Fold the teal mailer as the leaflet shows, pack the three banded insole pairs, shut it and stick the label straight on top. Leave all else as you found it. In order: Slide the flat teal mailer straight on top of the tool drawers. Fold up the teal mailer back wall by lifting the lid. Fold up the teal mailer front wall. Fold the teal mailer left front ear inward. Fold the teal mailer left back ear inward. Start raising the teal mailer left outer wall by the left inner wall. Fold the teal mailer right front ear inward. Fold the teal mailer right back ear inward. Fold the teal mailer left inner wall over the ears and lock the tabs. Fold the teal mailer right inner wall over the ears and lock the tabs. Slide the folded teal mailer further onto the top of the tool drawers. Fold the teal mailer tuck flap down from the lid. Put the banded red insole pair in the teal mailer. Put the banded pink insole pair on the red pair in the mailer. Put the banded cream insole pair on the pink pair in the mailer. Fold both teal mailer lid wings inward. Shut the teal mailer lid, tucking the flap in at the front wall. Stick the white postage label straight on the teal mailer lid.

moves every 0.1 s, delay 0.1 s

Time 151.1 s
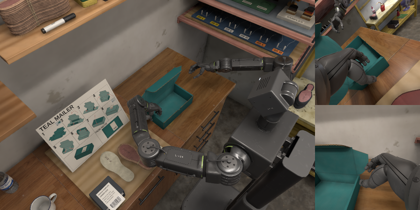C553 R556754503432566467444484581030t513517605i517560605m504560605r489561602l477563592e671718479 L497772436507600494421501438048t513490605i518429606m504430606r490433602l476430593e493723356

R472495543476507516500t500502500i501500500m500499500 L463499445501498501500i500491500r500487500l501490496e490485456
R467493541479508518500 L479513437502493503500
R471494533483507516500i500502500 L500523437503488505500
R483495518490505510500t500499500 L516526443504486505500r500498499
L521522456504488505500
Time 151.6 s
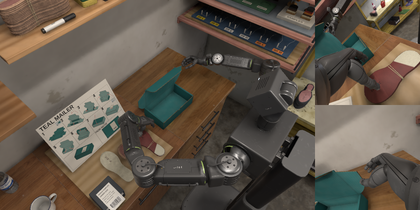C553 R545751520418537456453499588027t513520605i518559605m504559605r489560602l477562592e659727482 L488775413503600497427500431076t513505605i518417606m504416606r490417603l477418589e489717333

L516513474
R500500499 L508506489501497501500
hold
L500500500
hold
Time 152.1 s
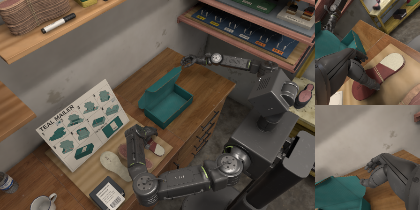C553 R544751521416534457454500589028t513519604i517559605m504559605r489560602l477562592e656729483 L492780404500600500434500425076t513505605i518417606m504416606r490416602l477418589e490719318

hold
hold
R502499498 L501499498
R502499498 L501499498
hold
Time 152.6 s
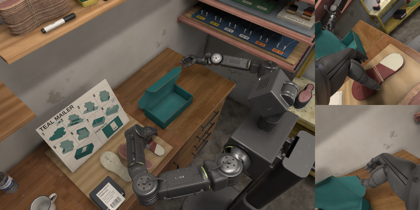C553 R544751521416534457454500589028t513519604i517559605m504559605r489560602l477562592e657729483 L492780404500600500434500425076t513505605i518417606m504416606r490416602l477418589e490719318

R501498498
hold
hold
hold
L501514499
L502528498
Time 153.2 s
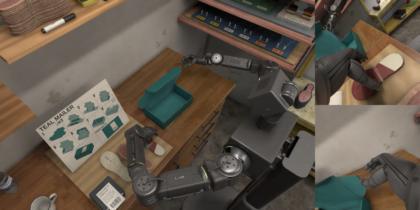C553 R544751520416534457454500589028t513519604i517559605m504559605r489560602l477562592e657729482 L492780404500600500433500425076t513505605i518417606m504416606r490416602l477418589e490718318

L502535497
L501529498
L501518498
hold
hold
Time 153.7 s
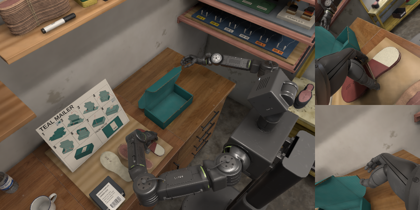C553 R544751520416534457454500589028t513519604i517559605m504559605r489560602l477562592e657729483 L492791403500600500433500425076t513505605i518417606m504416606r490416602l477418589e491724319

hold
hold
L500500499t500498500i500502500m500503500r500504500l500503501
L500499499t500496500i500504500m500505500r500506500l500505502
L501498499t500496500r500506500l500505502
Lt500496500i500503500m500505500r500506500l500505501
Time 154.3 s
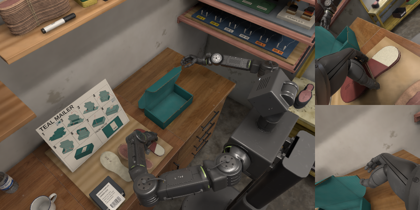C553 R544751520416534457454500589028t513519604i517559605m504559605r489560602l477562592e657729482 L493791403500600501433501425072t513503605i518419606m503417605r490419602l477422591e491724319

Lt500496500i500504500m500505500r500506500l500505500
Lt500496500m500505500r500506500l500503500
Lt500496500i500503500m500505500r500506500l499500499
Lt500501500i500503500m500505500r499500500l499498498
Li500504500m500505500
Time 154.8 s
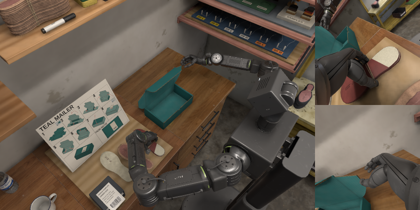C553 R544751520416534457454500589028t513519604i517559605m504559605r489560602l477562592e657729483 L493791403500600500433500425060t513498605i518424606m503425605r490427602l478432593e491724319

Lm500505500
Li500504500m500505500l500503499
Lm500505500l500506500
Lt499501500i500504500m500499500l500506500
Li500504500m500499500l500506500
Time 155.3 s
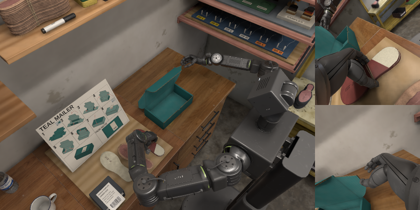C553 R544751520416534457454500589028t513519604i517559605m504559605r489560602l477562592e657729483 L493791403500600500433500425056t513500605i518430606m504432605r489426602l477433591e491724319

Li500504500l500506500
L500500500i500505500l500506500
Lt500501500i500505500l500505500
Li500506500l500505500
L500500499t501486501i500506499m500504499r501502500l500495500
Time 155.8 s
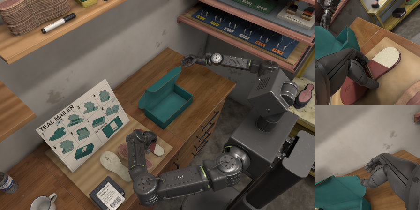C553 R544751520416534457454500589028t513519604i517559605m504559605r489560602l477562592e657729483 L492791403500600500433500425055t512501605i518436606m504431605r489426602l477442591e491724319

Lt502470498i499511497m500507498r501504500
Lt503459494i499517495m500510498r500505500
Lt502463494i499519495r500505500
L501498499i500521494m500511498r500505500l500501500
L501495500
L501489499r500505500
